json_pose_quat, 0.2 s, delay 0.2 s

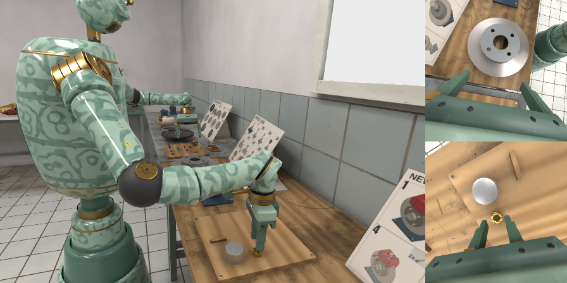R 467 -403 46, 0 0 -100, 17 99 0, 37. L 428 388 137, 1 -48 -88, -100 -1 -1, 110. Base. Camera 190 -911 479, 27 92 -27, 96 -27 2
{"right": {"position": [0.467, -0.403, 0.046], "rotation": [0.001, -0.083, -0.997, -0.002], "gripper": 0.037}, "left": {"position": [0.428, 0.388, 0.137], "rotation": [0.172, 0.689, -0.681, 0.179], "gripper": 0.110}, "base": [0.000, 0.000, 0.000]}

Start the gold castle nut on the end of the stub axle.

{"right": {"position": [0.469, -0.402, 0.014], "rotation": [-0.003, -0.080, -0.997, 0.003]}, "left": {"position": [0.428, 0.388, 0.136]}}
